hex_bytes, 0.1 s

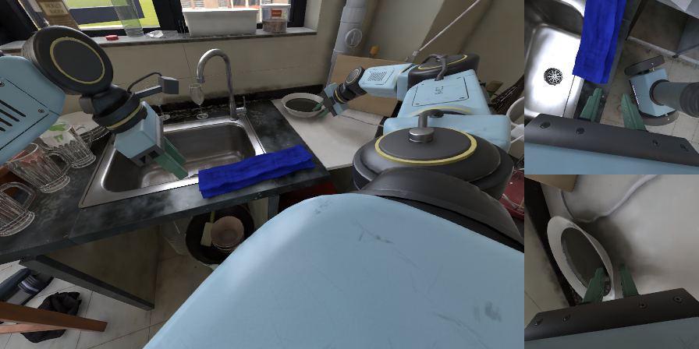R 246 381 754, -40 77 49, 49 63 -60, 26. L -174 263 282, 32 94 12, 38 -1 -92, 36. Camera 1107, 0 71 70, 100 0 0

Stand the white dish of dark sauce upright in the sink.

800800800800800800C39800800800800800800AC2
